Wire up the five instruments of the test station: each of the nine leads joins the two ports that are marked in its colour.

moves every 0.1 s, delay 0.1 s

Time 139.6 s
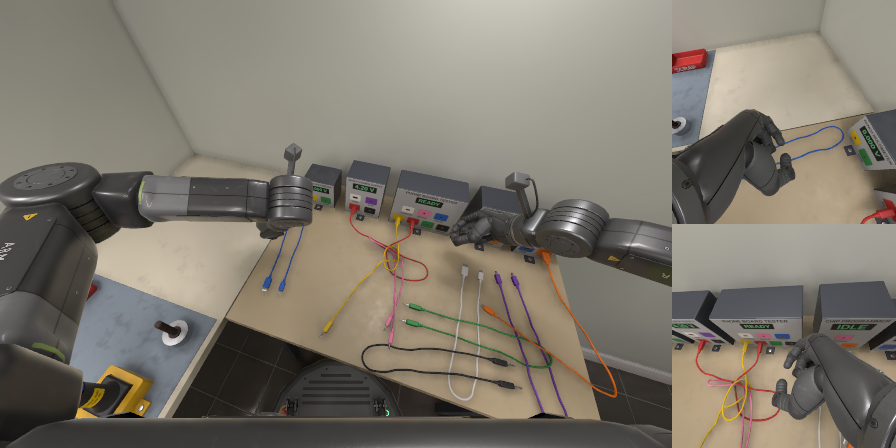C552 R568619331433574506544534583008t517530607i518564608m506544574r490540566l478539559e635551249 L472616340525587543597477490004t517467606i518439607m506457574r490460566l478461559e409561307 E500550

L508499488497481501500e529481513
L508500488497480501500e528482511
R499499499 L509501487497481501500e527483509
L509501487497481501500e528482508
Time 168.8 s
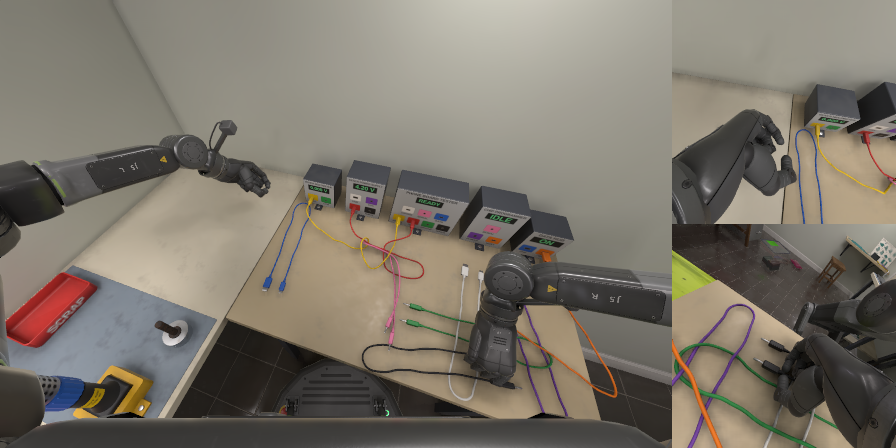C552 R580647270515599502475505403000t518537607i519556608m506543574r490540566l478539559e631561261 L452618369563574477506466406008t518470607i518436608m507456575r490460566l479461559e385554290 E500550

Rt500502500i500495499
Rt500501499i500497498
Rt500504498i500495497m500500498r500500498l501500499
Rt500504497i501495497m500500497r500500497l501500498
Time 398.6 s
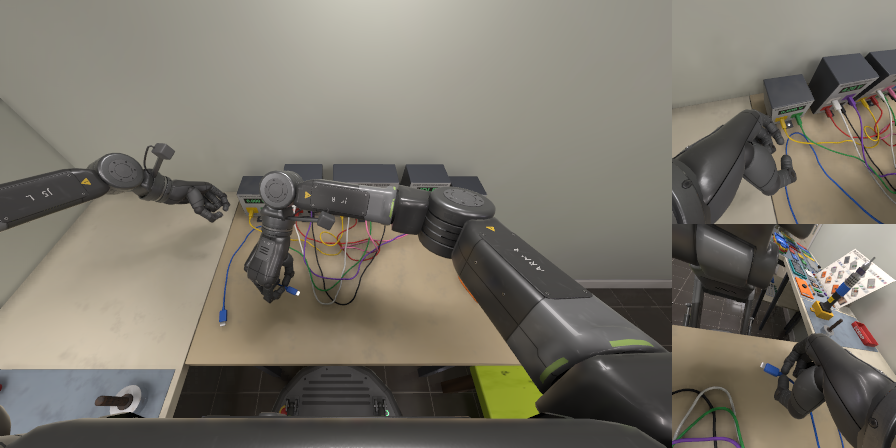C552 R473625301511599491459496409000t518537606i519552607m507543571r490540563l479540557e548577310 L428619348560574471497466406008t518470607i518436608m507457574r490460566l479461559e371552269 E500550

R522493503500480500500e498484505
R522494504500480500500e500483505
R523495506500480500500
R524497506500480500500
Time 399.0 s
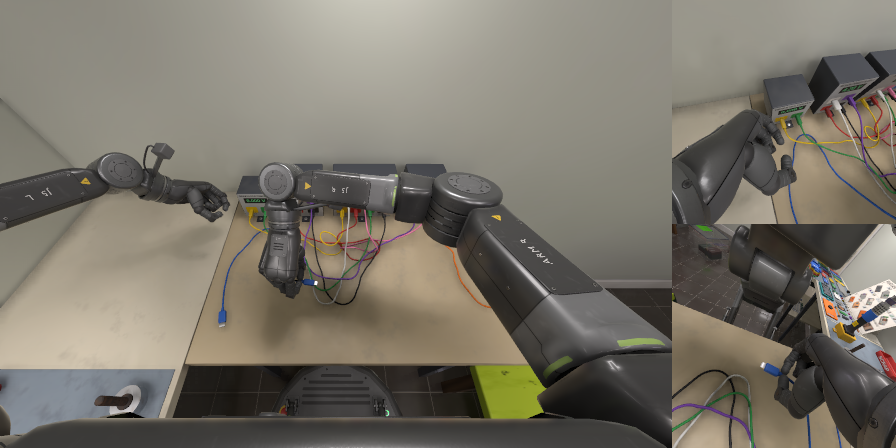C552 R482622303513599495487496401000t518537606i519552607m507543571r490540563l479540557e549571312 L428618348561574471497466406008t518470607i518436608m507457574r490460566l479461559e371552269 E500550

R524497507500481500500
R524497507500481500500e502485503
R524497508500480500500e502480504
R524497508500480500500e502477504
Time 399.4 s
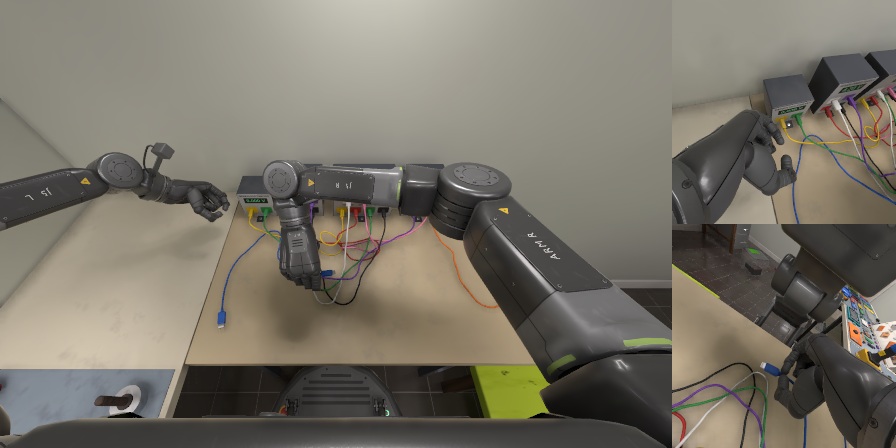C552 R492622307513599498516496401000t518537606i519552607m507543571r490540563l479540557e551566313 L428618348560574471497466406008t518470607i518436608m507457574r490460566l479461559e371552269 E500550

R523497507500480500500e503480503
R523496507500480500500e504478502
R524497508500481500500e504479502
R524498509500481500500e505477501
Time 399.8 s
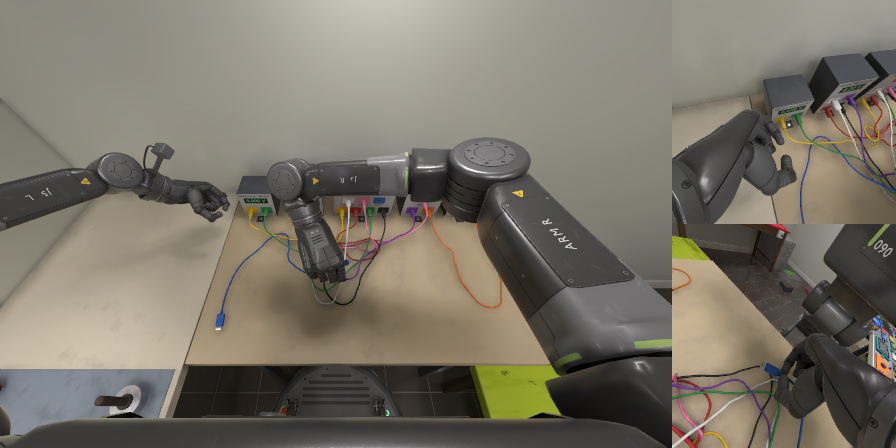C552 R501621311513599502543496410000t518537606i519552607m507543571r490540563l479540557e553557314 L428619348561574471497466406008t518470607i518436608m507457574r490460566l479461559e371552269 E500550

R524499510500480501500e505481501
R523500512500480501500e507486500
R523501514499480500500e504487500
R523501515499481499500e502485500
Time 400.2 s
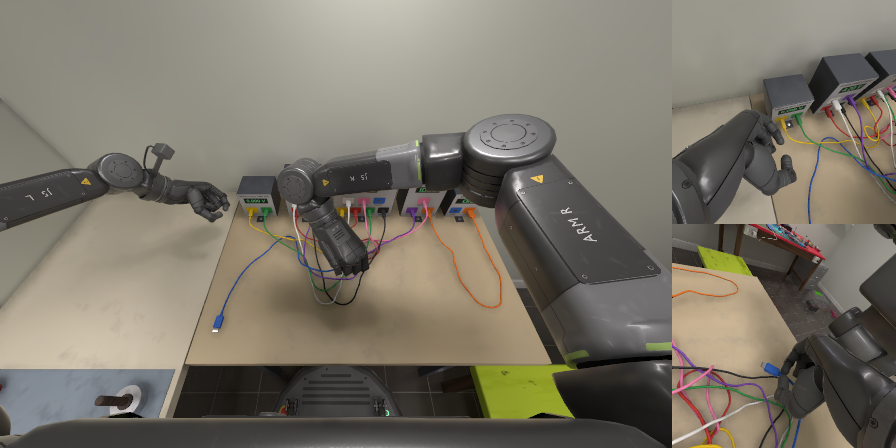C552 R510621316511599505565497424000t518537606i519552607m507543571r490540563l479540557e555551314 L428619348561574471497466406008t518470607i518436608m507457574r490460566l479461559e371552269 E500550

R522502516499481499500e506488499
R522502516500480500500e509491499
R522501516500480500500
R522503518499480500500t501504498i501496498m500500499r500501499
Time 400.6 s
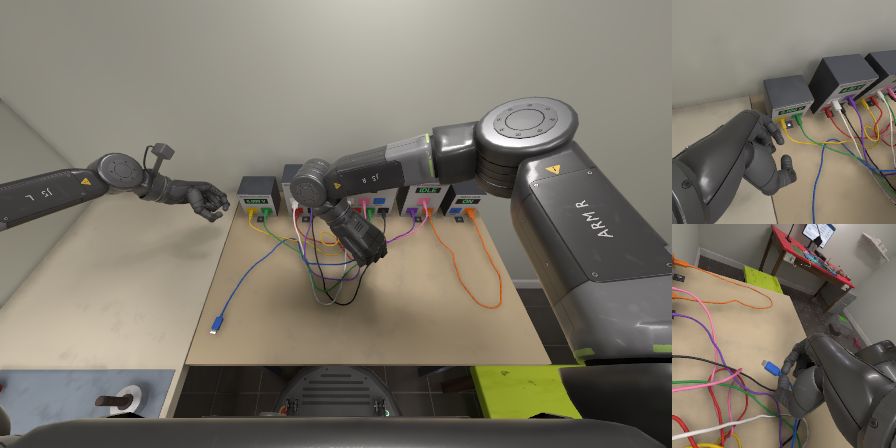C552 R520622324510599507586495448000t518537606i519552608m507543571r490540563l479540557e559546314 L428619348561574471497466406008t518470607i518436608m507457574r490460566l479461559e371552269 E500550

R520504521499481500500t501505498i501495498m500500498r500501498l500500499
R519505524500481500500t501506497i501495497m500500497r500501497l500501498
R518505525500481500500t501507497i501494496m500500497l501501498
R516505525500482500500i501493496m500500497r500501497l501501498
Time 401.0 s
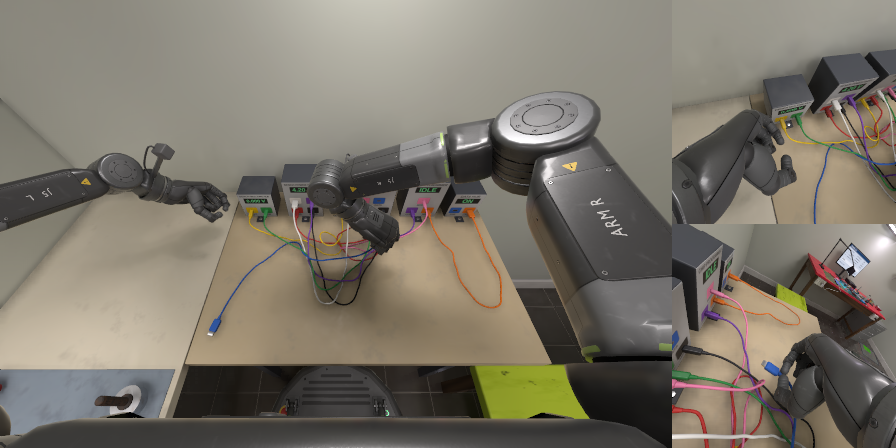C552 R527624332508599508596495471000t518537606i520552608m507544568r490541560l478540555e562545314 L428619348560574471497466406008t518470607i518436608m507457574r490460566l479461559e371552269 E500550

R513506523500485500500m500500497l500501498
R508504517500489500500t500508496i499492495r500501497l500500498
R505502510501493500500i498494496m500501498l500501498e504505500
R503500504m500501498r500501498
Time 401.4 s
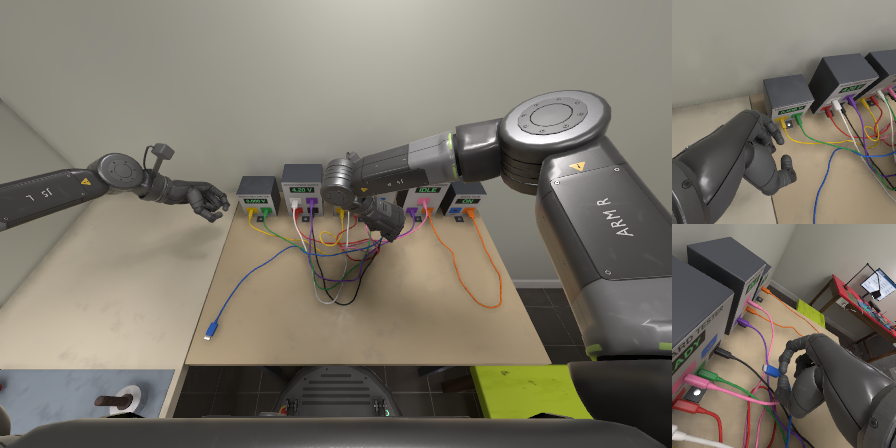C552 R531627341506599508599495491000t517537607i523551608m507544565r490542557l478541553e565544313 L428619348560574471497466406008t518470607i518436608m507457574r490460566l479461559e371552269 E500550

R502500500500499500500
Rl500500499
hold
hold
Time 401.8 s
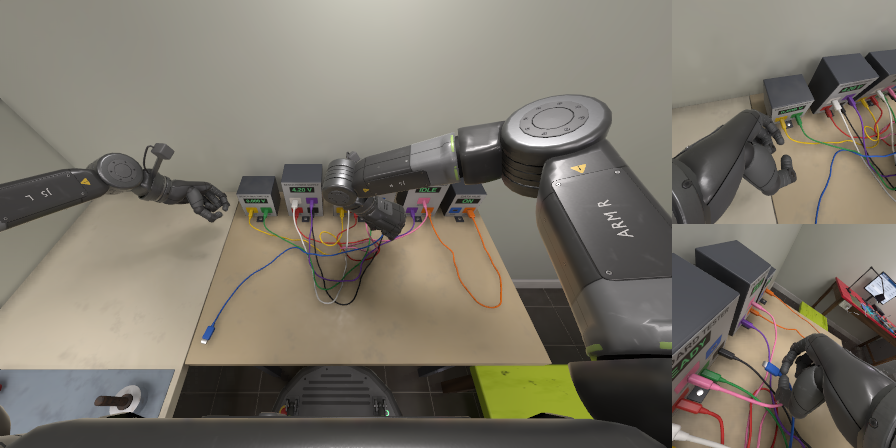C552 R531627342506599509600495492000t517537606i520551608m507545563r490543556l478542551e566545313 L428619348560574471497466406008t518470607i518436608m507457574r490460566l479461559e371552269 E500550

hold
hold
hold
hold
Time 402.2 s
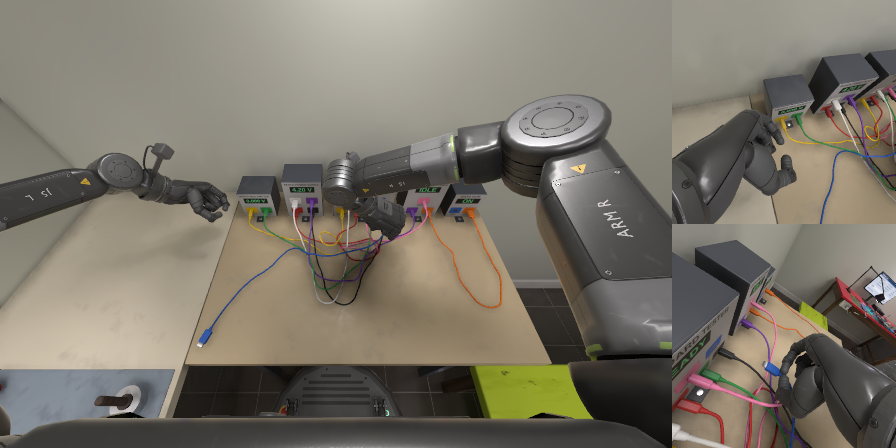C552 R531627342506599509600495492000t517537606i520551608m507545563r490543556l478542551e566545313 L428619348560574471497466406008t518470607i518436608m507457574r490460566l479461559e371552269 E500550

hold
hold
hold
hold
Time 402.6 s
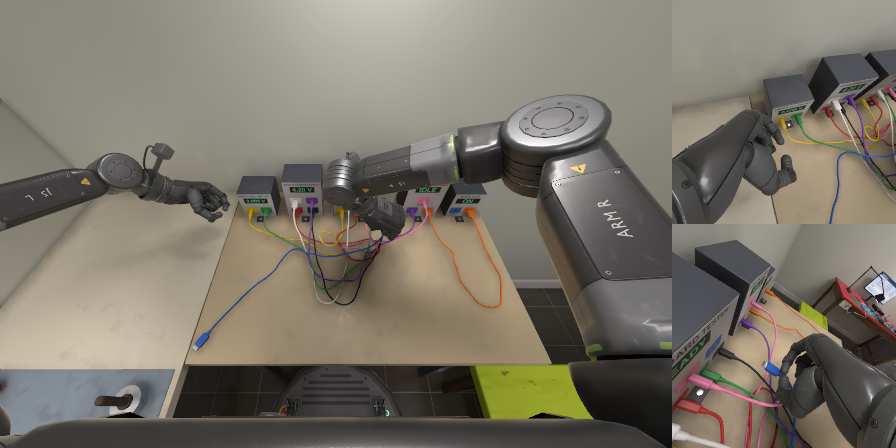C552 R531627342506599509600495492000t517537606i520551608m507545563r490543556l478542551e566545313 L428619348560574471497466406008t518470607i518436608m507457574r490460566l479461559e371552269 E500550

hold
hold
hold
hold
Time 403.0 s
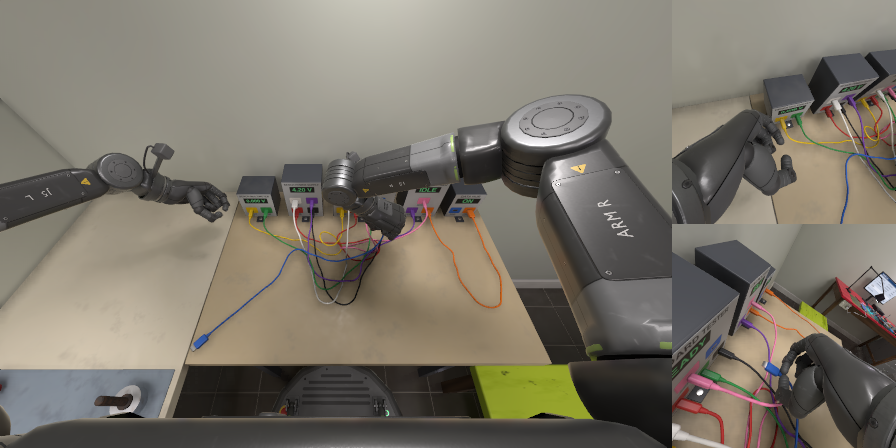C552 R531627342506599509600495492000t516537606i520551608m507545563r490543556l478542551e566545313 L428619348560574471497466406008t518470607i518436608m507457574r490460566l479461559e371552269 E500550

R501500502498500500500
R501500505496499500500
R502501508493499500500
R502502511491499500500
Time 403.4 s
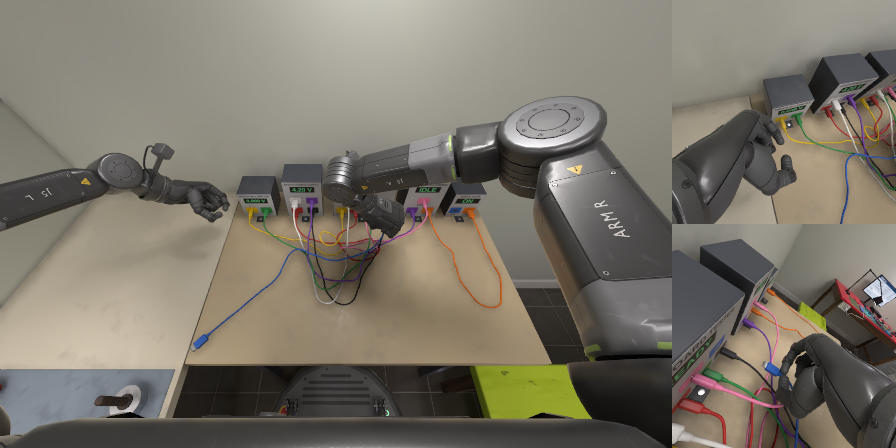C552 R531627344506600503600494493000t516537606i520551608m507545563r490543556l478542551e565546314 L428619348560574471497466406008t518470607i518436608m507457574r490460566l479461559e371552269 E500550

R502503513491499500500
R501503514492500500500
R501502512495500500500
R501501509
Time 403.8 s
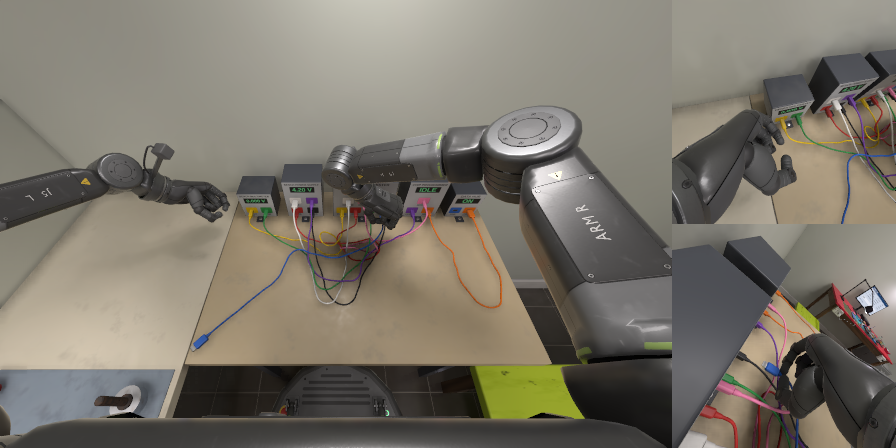C552 R532629349506599491600493494000t516537606i520551608m507545563r490543556l478542551e561550314 L428619348560574471497466406008t518470607i518436608m507457574r490460566l479461559e371552268 E500550

R501500505
hold
hold
hold
R502499502500498501500
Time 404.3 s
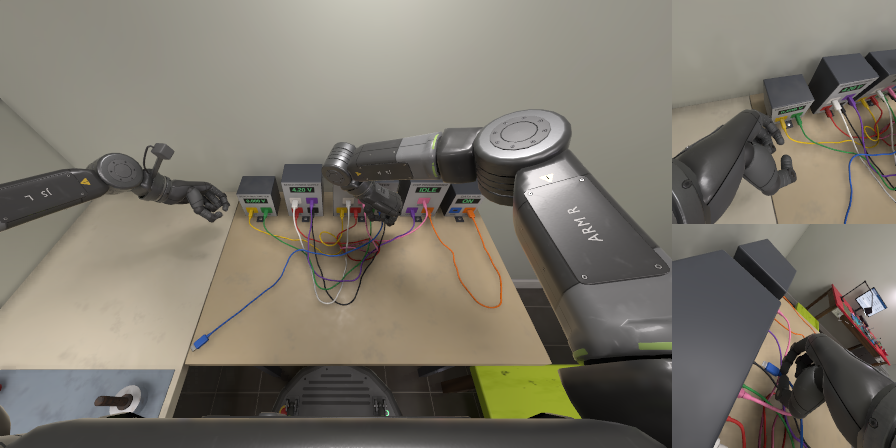C552 R532629351506599491600493495000t516537606i520551608m507545563r490543556l478542551e560550314 L428619348560574471497466406008t518470607i518436608m507457574r490460566l479461559e371552268 E500550

R502500507500496501500
R503501513500496501500
R503501516500496501500
R502501513
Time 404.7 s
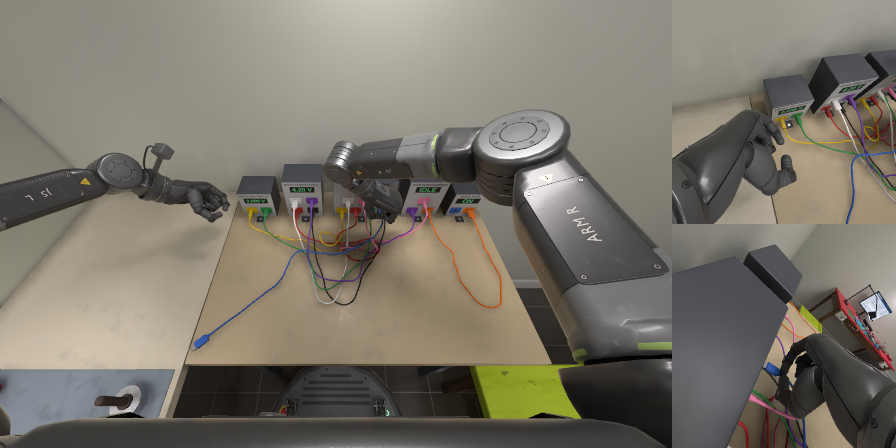C552 R532630355505599491600494499000t516537606i520551608m507545563r490543556l478542551e559551314 L428619348560574471497466406008t518470607i518436608m507457574r490460566l479461559e371552268 E500550

R501501508
R501500505
R501499504
R501499502
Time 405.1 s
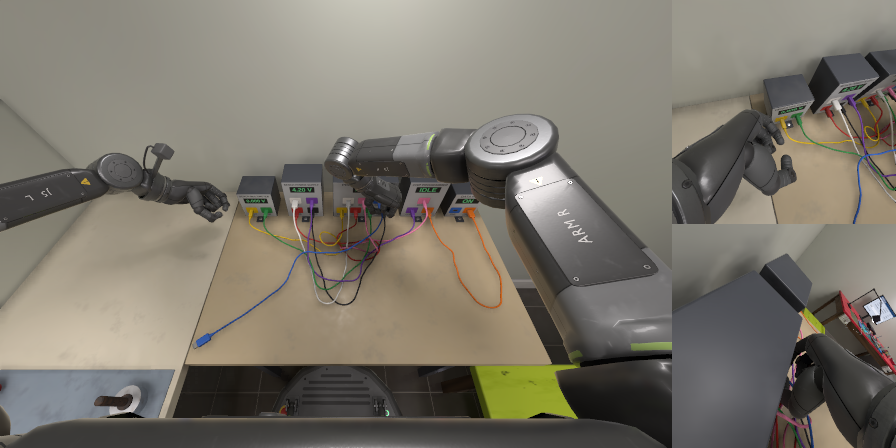C552 R532630358505599491600495501000t516537606i520551608m507545563r490543556l478542551e558552314 L428619348560574471497466406008t518470607i518436608m507457574r490460566l479461559e371552268 E500550

R501498502501502500500i500492495
R500498504501504500500t502509495i500491494
R499497505500504500500t503511494i500490493
R498497506500504500500t503512493i499489492
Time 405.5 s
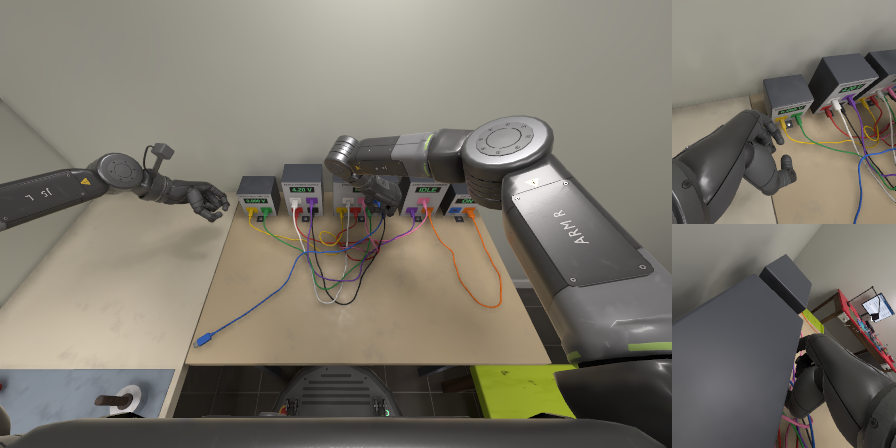C552 R532630360505599491600494497000t516537606i522551608m507545563r490543556l478542551e556553315 L428619348560574471497466406008t518470607i518436608m507457574r490460566l479461559e370552269 E500550

R498497506501504500500t504514492i501488491
R499498505501503500500t504515492i502486490
hold
Rt505515491
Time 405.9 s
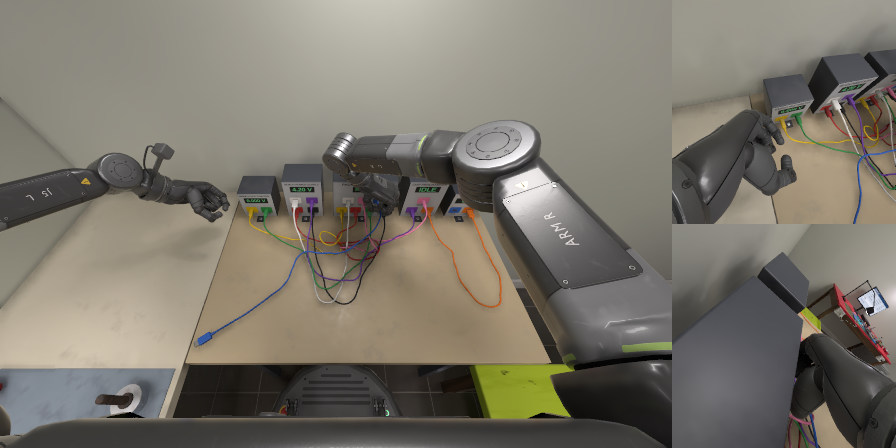C552 R531630361505599491600494493000t514538606i519552609m507545563r490543556l478542551e554554315 L428619348561574471497466406008t518470607i518436608m507457574r490460566l479461559e371552269 E500550

Ri503485489
hold
R501498500
R501498495
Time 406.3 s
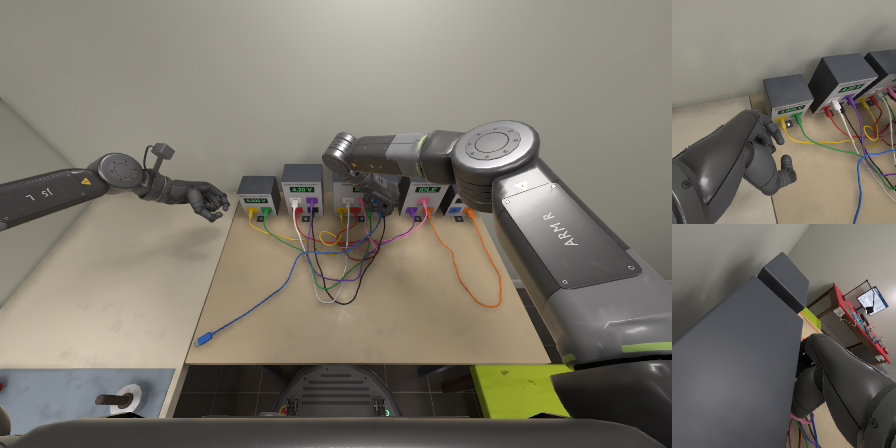C552 R531630361505599491600494493000t514538607i519552609m507545563r490543556l478542551e554554315 L428618348560574471497466406008t518470607i518436608m507457574r490460566l479461559e371552269 E500550

R501499486
R501499476
R502496470t504511494i502489492
R502493470t503507496i501492494m500501499
